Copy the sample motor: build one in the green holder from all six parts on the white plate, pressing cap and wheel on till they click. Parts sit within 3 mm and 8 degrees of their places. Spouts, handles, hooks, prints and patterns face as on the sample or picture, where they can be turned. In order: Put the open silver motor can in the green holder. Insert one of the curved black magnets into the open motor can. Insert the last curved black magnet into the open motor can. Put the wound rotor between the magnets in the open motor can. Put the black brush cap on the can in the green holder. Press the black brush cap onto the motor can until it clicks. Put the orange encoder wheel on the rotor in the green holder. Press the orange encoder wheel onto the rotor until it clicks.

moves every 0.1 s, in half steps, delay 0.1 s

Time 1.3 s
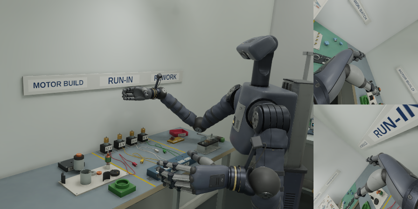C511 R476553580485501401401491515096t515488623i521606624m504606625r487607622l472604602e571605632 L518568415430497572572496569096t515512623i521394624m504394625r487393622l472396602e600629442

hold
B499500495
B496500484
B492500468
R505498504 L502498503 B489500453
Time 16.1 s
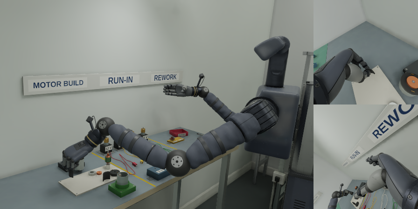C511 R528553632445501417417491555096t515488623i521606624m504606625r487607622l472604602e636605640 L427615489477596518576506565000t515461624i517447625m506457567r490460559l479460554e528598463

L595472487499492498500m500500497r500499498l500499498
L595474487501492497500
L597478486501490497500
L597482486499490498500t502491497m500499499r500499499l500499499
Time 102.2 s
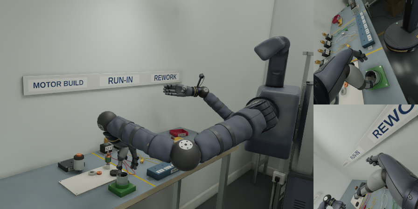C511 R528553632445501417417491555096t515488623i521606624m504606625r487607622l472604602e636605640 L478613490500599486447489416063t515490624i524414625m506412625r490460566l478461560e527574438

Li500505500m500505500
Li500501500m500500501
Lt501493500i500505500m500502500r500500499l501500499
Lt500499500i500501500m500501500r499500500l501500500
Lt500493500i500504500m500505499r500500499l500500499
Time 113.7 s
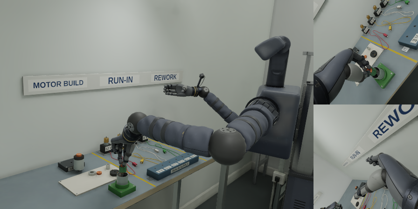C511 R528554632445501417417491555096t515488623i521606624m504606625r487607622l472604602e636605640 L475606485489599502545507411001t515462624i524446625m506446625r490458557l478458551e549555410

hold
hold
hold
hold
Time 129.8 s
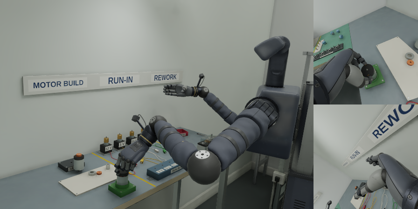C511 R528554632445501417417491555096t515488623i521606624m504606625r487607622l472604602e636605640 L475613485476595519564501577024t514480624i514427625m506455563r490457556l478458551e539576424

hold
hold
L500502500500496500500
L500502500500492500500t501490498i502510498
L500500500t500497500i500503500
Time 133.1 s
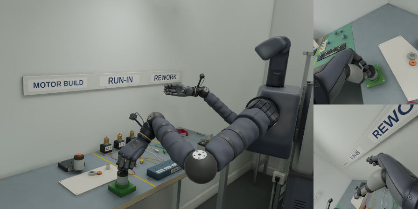C511 R529553632445501417417491555096t515488623i521606624m504606625r487607622l472604602e636605640 L475611485480597516561500579000t515463623i516442625m506456574r490460566l478461559e537578427

L499536498e502502499
L497540499498500497500t500505502i499496501
L497546499t500499500i500503499m500500499r500500499
L493506497501500497500t501494498i501509497m500500497r500500497l501500497
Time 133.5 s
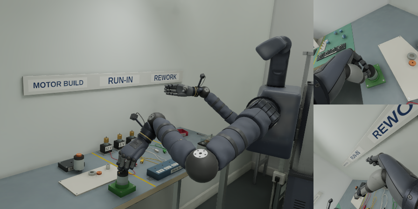C511 R529553633445500417417491555096t515488623i521606624m504606625r487607622l472604602e636605640 L475611485478596516561501579000t515462623i516441625m506456574r490460566l478461559e537577427

L495506499500500496500t501492497i501511496
L495506499m500500497r500500497
Lt502493498i501507498m500500497r500500497l501500498
Lt501493498m500500497r500500497l500500498
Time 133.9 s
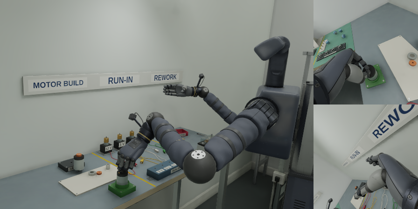C511 R528553632445501417417491555096t515488623i521606624m504606625r487607622l472604602e636605640 L475612485480597516561500579000t516461622i516445623m506456570r490460562l479461556e536577427

Lm500500497r500500497l500500498
L500502500497500499500t500495499i501505498
L502496499t500498499i500501499m500500501r500500501l500500501
L502488499t500501500i500499500
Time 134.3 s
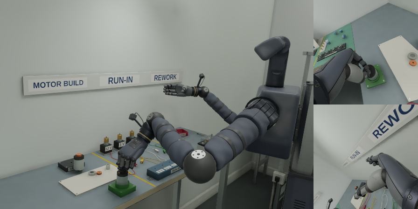C511 R528553632445501417417491555096t515488623i521606624m504606625r487607622l472604602e636605640 L475611485481597515561500579000t515461623i516445624m507456568r490460560l479461554e536577427

L500478500
L500474500
Lt500503501i499497501m500500502r500500502l500500502
L500496500t500504501i499496501m500501503
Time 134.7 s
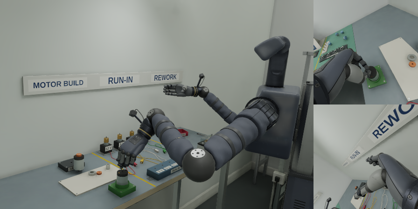C511 R528553632445501417417491555096t515488623i521606624m504606625r487607622l472604602e636605640 L475607485480597515561501579000t515462623i516444624m507456570r490460562l479461556e535576427

Lt500505501i499496501m500501503r500500502
Lt500504501i500497501m500500502r500500502l500500502
Li500497501m500500502
Lt500507502i499491502
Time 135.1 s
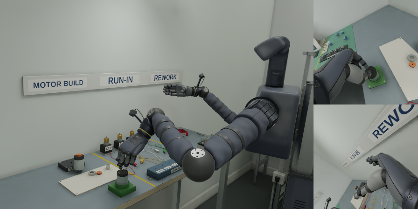C511 R528553632445501417417491555096t515488623i521606624m504606625r487607622l472604602e636605640 L475607485480597515561501579004t515467624i516440625m507457573r490460564l478461558e535577427

Lt499520503i498477502r500500501
Lt500534501i499464500
Lt500537498i500465497l501500501
Lt500527496i501478496
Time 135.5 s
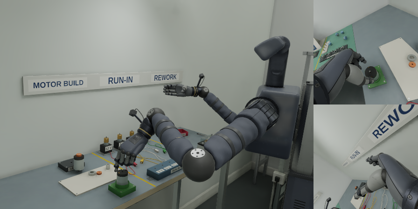C511 R528553632445501417417491555096t515488623i521606624m504606625r487607622l472604602e636605640 L475607485480597515561501579053t515498626i514404626m507457574r490460565l478461559e535577427

Lt500514497
hold
hold
L493502509499496498500t500496501i500505501
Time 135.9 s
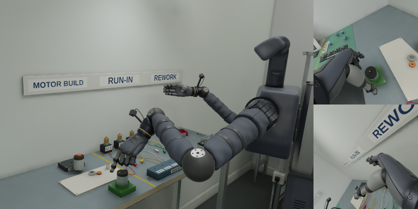C511 R528553632445501417417491555096t515488623i521606624m504606625r487607622l472604602e636605640 L475607485480597515561501579071t515512623i515395624m507457574r490460565l479461559e535577427

L485506518501490497500t500489501i500512501
L481512527501484497500t500488501i500513501
L479514531498482497500t500488499i500513494
L477516532498482497500t500490493i500513486e472514554
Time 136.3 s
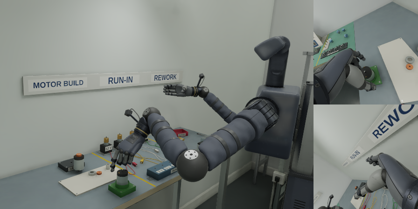C511 R528554632445501417417491555096t515488623i521606624m504606625r487607622l472604602e636605640 L471609490482598512553499585050t515499624i515411624m507457574r490460565l479461559e530582437

L476516530499482498500t500488486i501512483e469494546
L476518530499482498500t501489484i501509488e469480542
L476518530498482497500t501488488i501509495e470478544
L478518529500482496500t501489494i500503499e473482544
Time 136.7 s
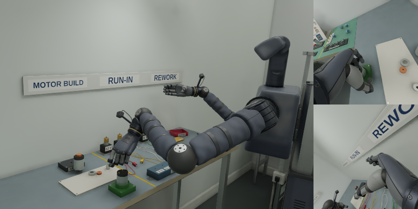C511 R528553632445501417417491555096t515488623i521606624m504606625r487607622l472604602e636605640 L466613497482598508540499591028t516484608i516426607m507457574r490460565l479461559e524579447

L478518529501482497500t500497500e477490547
R500500500 L478518529501482497500t500500499i501504499m500500499l500500499e479492550
L479518531501480497500t500501500i500503500m500500501l500501500e481492553
L479518531501480497500t500497499e483496557
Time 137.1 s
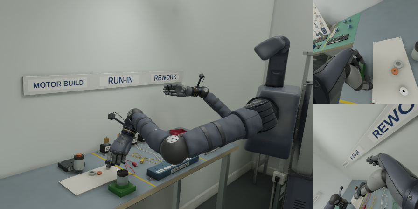C511 R528554632445501417417491555096t515488623i521606624m504606625r487607622l472604602e636605640 L461617503484598506527498596022t516480606i517430607m507457574r490460565l479461559e519577458

L478518529499482498500l500500501
L478520529501482497500t500499500i500502500m500500499
L478520529501482497500t501497499i501505499m500500497r500499498l500499498
L479518527501484497500t501499500i500499500m499500500r500499501l500500499
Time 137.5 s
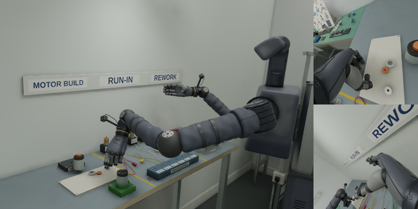C511 R528554632445501417417491555096t515488623i521606624m504606625r487607622l472604602e636605640 L456622510486599504513498599018t516477606i517432607m507457573r490460565l479461559e517577471

L482514525501486497500m500500501l500500501
L490506515l500500501
hold
hold
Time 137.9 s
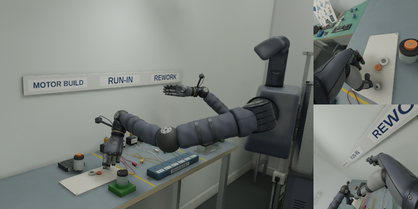C511 R528554632445501417417491555096t515488623i521606624m504606625r487607622l472604602e636605640 L454624513487599503506497600018t517476606i517429607m507457574r490459566l479461560e516577479

hold
L479520501
L460540503
L462548502
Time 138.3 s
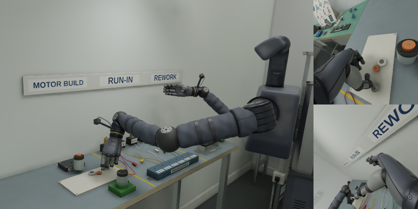C511 R528554632445501417417491555096t515488623i521606624m504606625r487607622l472604602e636605640 L450628513487599503506497600018t517476606i517429607m507457574r490459566l479461560e516577483

L475544501t500496500i500504500
L488526500t500490500i501511500
L496510500t500498500i500502500m500500499r500500499
Lt500497499i500502499m500500497r500500497l500500497
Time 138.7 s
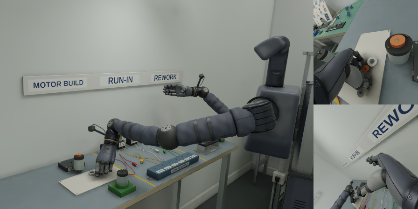C511 R528554632445501417417491555096t515488623i521606624m504606625r487607622l472604602e636605640 L446634513487599503506497600009t517471606i518436607m507457574r490459566l479461560e517578488

L501502502500498500500t500498498i500501498l501500497
Lm500500497r500500497
L500500500500500500500t500497499i500503499m500500497r499500497l501499498
Lt501497500m500500497l500500498
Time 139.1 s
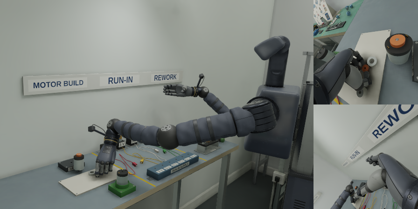C511 R528554632445501417417491555096t515488623i521606624m504606625r487607622l472604602e636605640 L446634514487599503506498600009t517470605i518435606m507457570r490459562l479460556e517578488

Lm500500497r500500497l500500498
Lt501497499i501503500m500500497l500500498
Lm500500497r500499497l500499498
L500496500t500497499i500504500m500500497l500499498
